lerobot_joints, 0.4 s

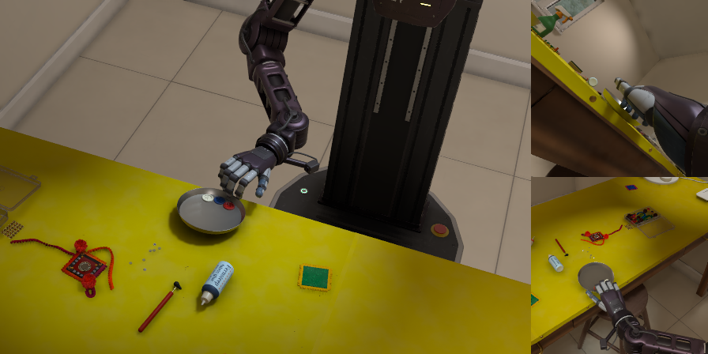R joints 2 27 -33 101 -64 -49 87, 516 -191 -10, 73 -23 -65, 64 -12 76, 0, tips 54 81 67, 19 67 88, 4 71 93, -11 65 89, -26 58 76. Torso joints 592. Camera 1629 145 1128, -71 -18 -68, -32 94 8
{"j1.pos": 2.0, "j2.pos": 27.0, "j3.pos": -33.3, "j4.pos": 100.8, "j5.pos": -64.3, "j6.pos": -49.2, "j7.pos": 87.4, "grip.pos": 0, "thumb_x.pos": 53.8, "thumb_y.pos": 80.6, "thumb_z.pos": 67.2, "index_x.pos": 19.2, "index_y.pos": 67.4, "index_z.pos": 88.2, "middle_x.pos": 3.5, "middle_y.pos": 71.1, "middle_z.pos": 93.2, "ring_x.pos": -11.2, "ring_y.pos": 65.2, "ring_z.pos": 88.5, "little_x.pos": -26.5, "little_y.pos": 57.7, "little_z.pos": 76.3, "t1.pos": 592.3}

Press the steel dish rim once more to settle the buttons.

{"j1.pos": 2.3, "j2.pos": 27.4, "j3.pos": -33.0, "j4.pos": 102.4, "j5.pos": -62.4, "j6.pos": -49.6, "j7.pos": 85.3, "grip.pos": 0, "thumb_x.pos": 53.8, "thumb_y.pos": 80.4, "thumb_z.pos": 66.8, "index_x.pos": 19.3, "index_y.pos": 67.7, "index_z.pos": 88.6, "middle_x.pos": 4.1, "middle_y.pos": 68.8, "middle_z.pos": 93.1, "ring_x.pos": -11.2, "ring_y.pos": 65.6, "ring_z.pos": 88.8, "little_x.pos": -26.2, "little_y.pos": 58.0, "little_z.pos": 76.3, "t1.pos": 592.3}
